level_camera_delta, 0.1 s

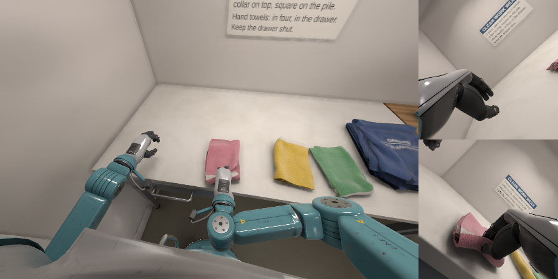R 50 509 248, 11 81 58, 14 -59 80, 2, tips 9 31 124, 21 46 124, 3 51 128. L -216 445 342, 11 79 60, -14 61 -78, 24, tips 15 -27 124, 21 -66 125, 4 -66 125. Base. Head 10 50. Camera 1369, 0 77 64, 100 0 0

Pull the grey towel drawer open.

R500500500500500500498t511538483i497477486m502482490 L500500500500500500499t500501500i500499500m500500500
